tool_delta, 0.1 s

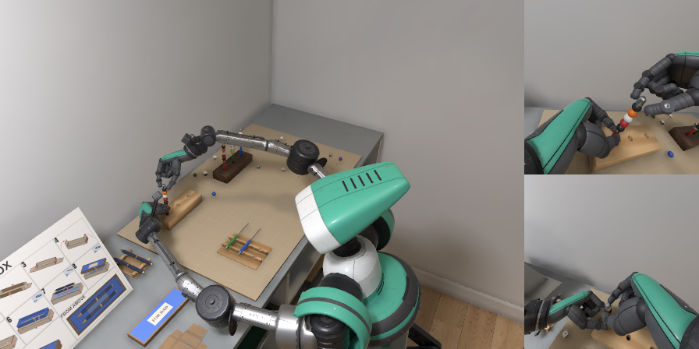R -320 923 1219, -25 81 -53, -91 0 42, 8, tips 15 30 124, 15 64 126, 6 43 73, -10 41 66, -21 39 59. L -329 1014 1206, 45 50 74, 86 0 -52, 0, tips 17 -37 123, 17 -56 126, 6 -45 62, -10 -43 56, -22 -42 51. Base. Camera 1092, 0 58 81, 100 -1 0

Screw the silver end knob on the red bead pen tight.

R502502499499500501493t500505500i500495500m500500500r500500500l500500500 L500500500t504477490i503524488m500500500r500501500l500500500 B500500500
